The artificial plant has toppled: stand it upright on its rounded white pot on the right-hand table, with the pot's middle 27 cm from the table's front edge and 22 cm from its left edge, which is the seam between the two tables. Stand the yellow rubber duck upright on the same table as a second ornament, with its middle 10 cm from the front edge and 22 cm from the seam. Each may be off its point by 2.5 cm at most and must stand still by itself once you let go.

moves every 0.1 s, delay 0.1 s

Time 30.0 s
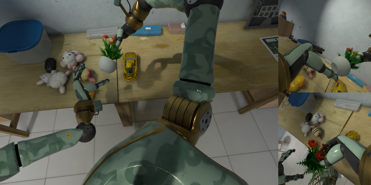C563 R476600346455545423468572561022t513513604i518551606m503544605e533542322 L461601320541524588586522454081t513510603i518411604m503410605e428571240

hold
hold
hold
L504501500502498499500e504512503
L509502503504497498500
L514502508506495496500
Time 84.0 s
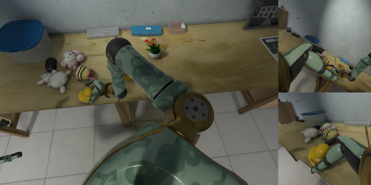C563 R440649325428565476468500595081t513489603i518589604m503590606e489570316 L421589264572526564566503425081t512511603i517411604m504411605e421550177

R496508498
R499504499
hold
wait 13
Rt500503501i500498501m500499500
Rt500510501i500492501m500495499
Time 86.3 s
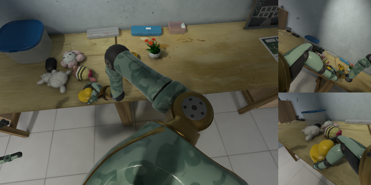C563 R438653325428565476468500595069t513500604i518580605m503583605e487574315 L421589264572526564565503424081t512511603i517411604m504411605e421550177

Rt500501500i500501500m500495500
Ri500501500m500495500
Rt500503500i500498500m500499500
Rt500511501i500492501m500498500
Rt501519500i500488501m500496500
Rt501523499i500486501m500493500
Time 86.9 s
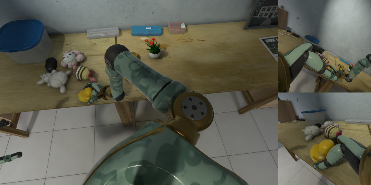C563 R438653325428565476468500595066t513501604i518579605m503579605e487574315 L421589264572526564565503424081t512511603i517411604m504411605e421550177

hold
Ri499485500
hold
hold
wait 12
R505491501
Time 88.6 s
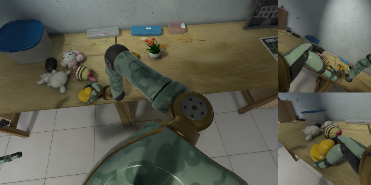C563 R438653325428565476468500595063t513503605i518578605m503579605e487574315 L421589264572526564565503424081t512511603i517411604m504411605e421550177

R508480502
R511470503
R515464504
R524464506500501501500e519466509
R534469508499502501500
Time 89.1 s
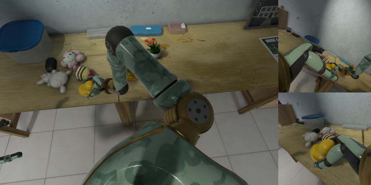C563 R442640326428565476468500595063t512503605i518578605m503579605e490561316 L421589264573525564565503424081t512511603i517411604m504411605e421550177

R542481511499503500500
R546493513500504500500
R548499514500505501500
R549501513500505500500
R549502513500505500500
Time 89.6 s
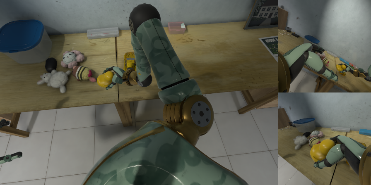C563 R467631333426564481476500597063t512503605i518578605m503579605e504553323 L420589264572526564565503424081t512511603i517411604m504411605e420550177

R549502513500506500500
R549503512500507500500
R549504512500507500500
R549504513500508499500
R549505513500509499500
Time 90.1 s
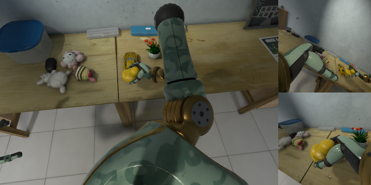C563 R494633341424564490488501599063t512503605i518578605m503579605e519555328 L420589264572526564565503424081t512511603i517411604m504411605e420550177

R548505512501509500500
R547507511501509500500
R542514510500508500500
R536521509500507499500
R526526506500505499500
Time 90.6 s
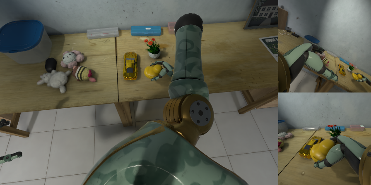C563 R516637348423564502502500600063t512503605i518578605m503579605e533562330 L420589264572526564565503424081t512511603i517411604m504411605e420550177

R516528503500503500500
R511524502500503499500
R509519501
R506513500
R504508500500501500500
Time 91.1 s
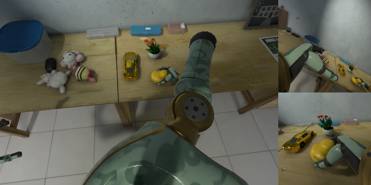C563 R526651350424564506509500600063t512503605i518578605m503579605e546573327 L420589264572526564565503424081t512511603i517411604m504411605e419550177

hold
R501501499
hold
hold
hold
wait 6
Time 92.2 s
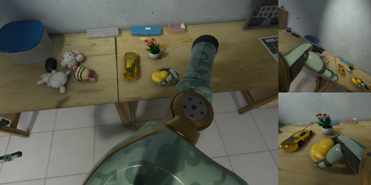C563 R527653351424564507510500600063t513503605i518578605m504578605e548575326 L420589264572526564565503425081t512511603i517411604m504411605e419550177

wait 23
Rt499520499m501493500
hold
hold
hold
hold
Rt500514500i499490501m500495500
Rt500503500i500498500m500499500
Rt500499500i500501500m500501500
Rt500498500i500502500m500503500
Rt500497500i500503500m500504500
Rt500494500i500505500m500505500
Rt500493500
Rt500495500
Ri499500500
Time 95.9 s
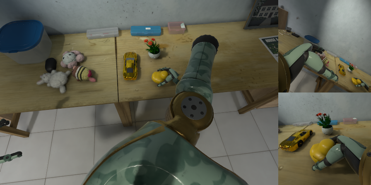C563 R527653351424564507510501600077t513495604i518585605m504584606e548575326 L420589264572526564565503425081t512511603i517411604m504411605e419550177

hold
Rt500497499i500504499m500505500
Ri500504499
Rt500497499
hold
hold
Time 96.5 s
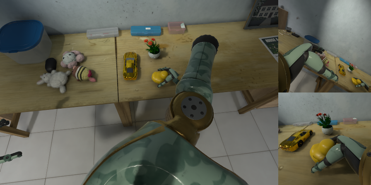C563 R526653351424564507510501600081t513490603i518589604m504590606e548575326 L420589264572526564565503425081t512511603i517411604m504411605e419550177

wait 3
R501498499
R505492498
R509486497
R514479497
R519472499
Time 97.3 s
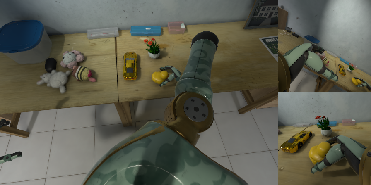C563 R529649350424564507510501600081t513490603i518589604m504590606e547573326 L420589264572526564565503424081t512511603i517411604m504411605e419550177

R523467503501500500500
R524466507
R523469512
R522472515
R520476515
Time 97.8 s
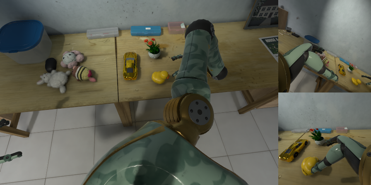C563 R541633354424565507509500600081t513490603i518589604m504590606e541566328 L420589264572526564565503425081t512511603i517411604m504411605e419550177

R517480513
R513484510
R509488507
hold
R501499499
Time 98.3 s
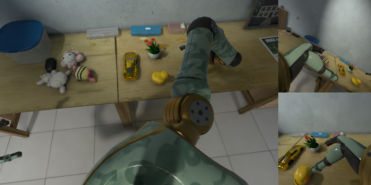C563 R549622361424564507509500600081t513490603i518589604m504590606e541564328 L420589264572526564565503424081t512511603i517411604m504411605e419550177

hold
hold
hold
hold
R500499498
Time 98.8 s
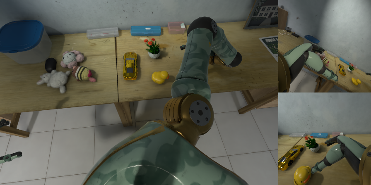C563 R550622361424564507510500600081t513490603i518589604m504590606e542564328 L420589264572526564565503425081t512511603i517411604m504411605e419550177

hold
hold
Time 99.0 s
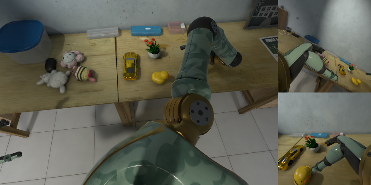C563 R550622361424564507510500600081t513490603i518589604m504590606e542563328 L420589264572526564565503425081t512511603i517411604m504411605e419550177

hold
hold
hold
hold
hold
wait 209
done
